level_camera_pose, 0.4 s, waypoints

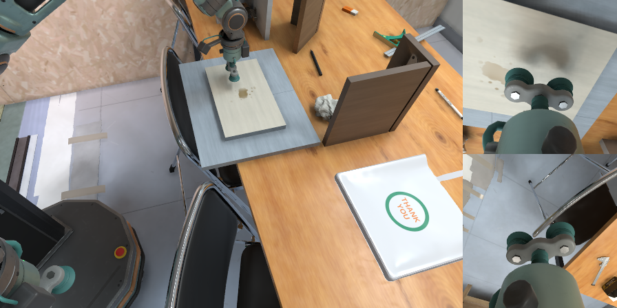R -230 392 58, 0 100 0, 51 0 86, 40. L -9 625 717, 0 100 0, -23 0 97, 40. Camera 696, -2 83 56, 100 2 0
R443598265500600500551500586040 L498656429500600500477500597040

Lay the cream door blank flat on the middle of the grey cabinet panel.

R442598265500600500551500586040 L498637429500600500477500597040
